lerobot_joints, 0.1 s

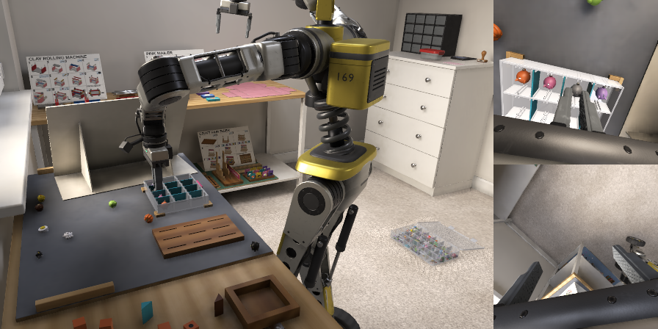R joints 125 29 -125 46 -59 92 74, 586 -317 422, 15 0 -99, -88 -45 -13, 110. L joints 80 72 -110 109 76 -63 100, 365 347 52, 0 0 -100, 86 -51 0, 13. Torso joints 466. Base. Camera -460 1099 551, 52 -77 -37, -82 -57 1
{"right_j1.pos": 125.5, "right_j2.pos": 28.8, "right_j3.pos": -125.5, "right_j4.pos": 45.9, "right_j5.pos": -58.6, "right_j6.pos": 91.9, "right_j7.pos": 73.7, "right_grip.pos": 100, "left_j1.pos": 79.9, "left_j2.pos": 71.8, "left_j3.pos": -109.8, "left_j4.pos": 108.6, "left_j5.pos": 76.4, "left_j6.pos": -63.2, "left_j7.pos": 100.3, "left_grip.pos": 12, "t1.pos": 466.2, "forward.pos": 0.0, "left.pos": 0.0, "turn_left.pos": 0.0}

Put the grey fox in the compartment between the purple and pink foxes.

{"right_j1.pos": 125.5, "right_j2.pos": 28.8, "right_j3.pos": -125.5, "right_j4.pos": 45.9, "right_j5.pos": -58.6, "right_j6.pos": 91.9, "right_j7.pos": 73.6, "right_grip.pos": 100, "left_j1.pos": 79.2, "left_j2.pos": 71.4, "left_j3.pos": -110.0, "left_j4.pos": 108.1, "left_j5.pos": 75.9, "left_j6.pos": -62.3, "left_j7.pos": 100.4, "left_grip.pos": 9, "t1.pos": 466.2, "forward.pos": 0.0, "left.pos": 0.0, "turn_left.pos": 0.0}
